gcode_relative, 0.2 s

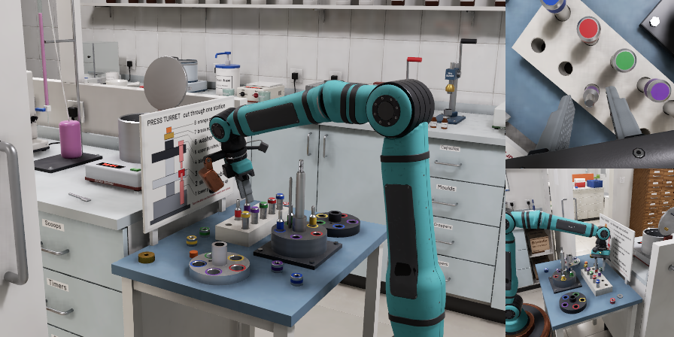R 659 -46 900, -11 -24 -97, -91 41 0, 37. Camera -548 1196 1442, 67 -70 -26, -72 -69 1

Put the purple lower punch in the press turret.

G91 G1 X-0.2 Y0.0 Z-15.8
